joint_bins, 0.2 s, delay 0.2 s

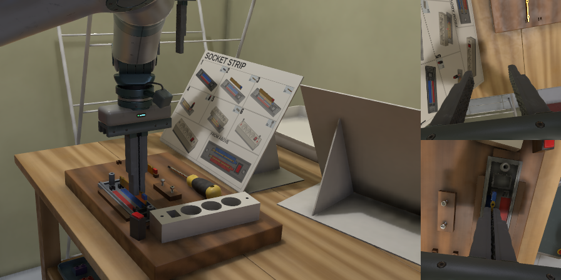R joints 118 28 -125 115 -76 63 -22, 539 -142 72, 1 -2 -100, -99 -14 0, 2. L joints 113 21 -97 63 108 -101 -41, 720 163 293, 0 0 -100, -99 -12 0, 56. Torso joints 605. Base. Camera 276 -952 463, 44 84 -32, 89 -45 5

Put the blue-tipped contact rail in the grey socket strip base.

127 127 128 127 128 128 128 0 128 128 128 128 128 128 128 112 128 128 128 128
